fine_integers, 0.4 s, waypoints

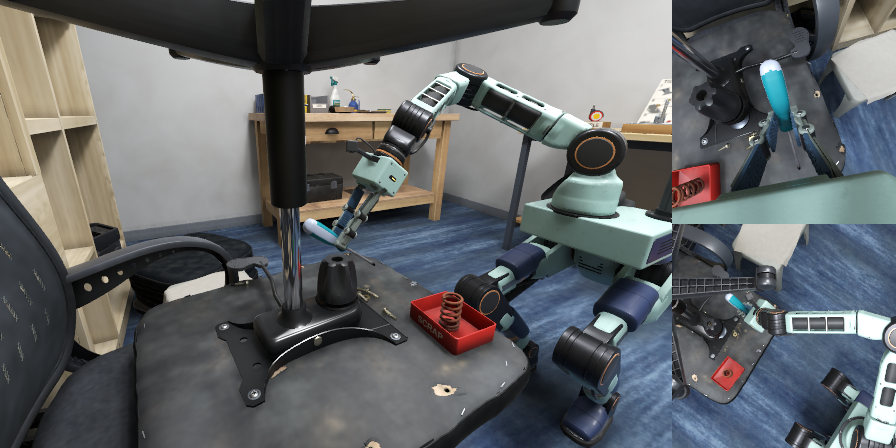R 641 -154 642, 59 -2 -81, -2 -100 1, 22. Base. Camera 942 390 886, -45 -83 -33, -88 47 0
64078,-15414,64233,29713,-236,9623,2169,0,0,0

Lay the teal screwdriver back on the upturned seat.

64479,-16041,61011,30799,-262,5304,0,-10,2,2
